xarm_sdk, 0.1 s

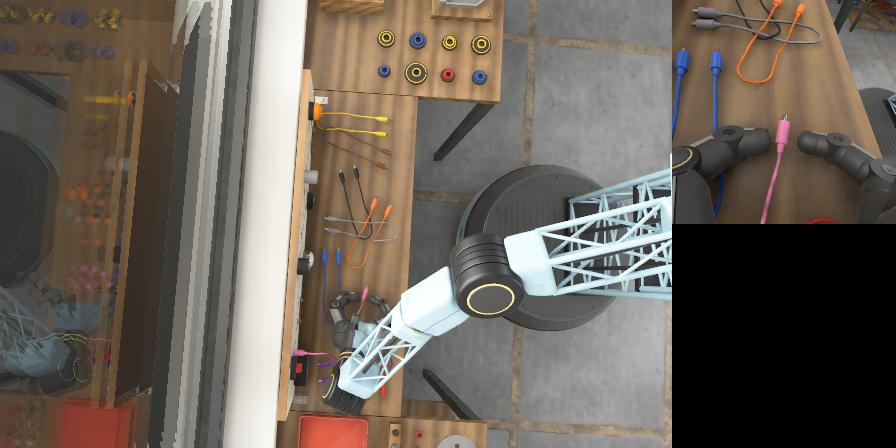R 708 174 10, -19 -75 -63, -98 15 11, 23, tips 0 -24 157, 30 124 157, 0 22 160, -30 125 157. Base. Camera 793 118 1467, 0 -9 -100, -100 -3 1
arm.set_servo_cartesian([708.0, 174.5, 9.9, 170.0, -50.3, -91.1])
arm.set_gripper_position(129)
arm.move_thumb(0.0, -24.1, 157.3)
arm.move_index(30.3, 124.4, 157.1)
arm.move_middle(0.0, 22.3, 160.2)
arm.move_ring(-30.3, 124.7, 157.1)
base.move(0.0, 0.0, 0.0)

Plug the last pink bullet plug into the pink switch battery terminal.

arm.set_servo_cartesian([706.9, 174.7, 6.8, 169.8, -50.3, -90.8])
arm.set_gripper_position(133)
arm.move_thumb(0.0, -25.3, 158.0)
arm.move_index(30.3, 123.7, 157.2)
arm.move_middle(0.0, 21.7, 160.3)
arm.move_ring(-30.3, 124.6, 157.1)
base.move(0.1, 0.0, 0.0)
